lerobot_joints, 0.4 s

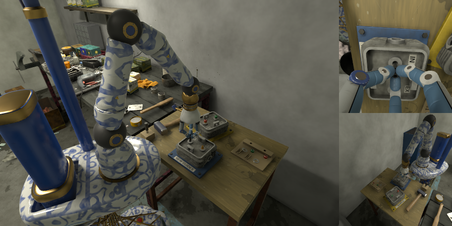R joints -18 14 -6 130 2 36 10, 392 70 113, 1 0 -100, 100 0 1, 5, tips 0 -10 146, 8 5 146, -10 6 147. Torso joints 544. Base. Camera 111 -560 708, 23 79 -56, 95 -31 -5
{"j1.pos": -17.8, "j2.pos": 13.7, "j3.pos": -6.2, "j4.pos": 129.9, "j5.pos": 2.0, "j6.pos": 35.8, "j7.pos": 10.3, "grip.pos": 3, "thumb_x.pos": 0.0, "thumb_y.pos": -9.8, "thumb_z.pos": 146.1, "index_x.pos": 8.4, "index_y.pos": 4.7, "index_z.pos": 146.5, "middle_x.pos": -10.1, "middle_y.pos": 5.6, "middle_z.pos": 146.6, "t1.pos": 543.9, "forward.pos": 0.0, "left.pos": 0.0, "turn_left.pos": 0.0}

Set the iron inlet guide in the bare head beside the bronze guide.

{"j1.pos": -17.6, "j2.pos": 15.3, "j3.pos": -6.0, "j4.pos": 130.3, "j5.pos": 2.3, "j6.pos": 33.9, "j7.pos": 10.1, "grip.pos": 0, "thumb_x.pos": 0.0, "thumb_y.pos": -4.3, "thumb_z.pos": 143.3, "index_x.pos": 0.5, "index_y.pos": 1.2, "index_z.pos": 142.4, "middle_x.pos": -1.4, "middle_y.pos": 1.0, "middle_z.pos": 141.9, "t1.pos": 543.9, "forward.pos": 0.2, "left.pos": 0.1, "turn_left.pos": 0.0}
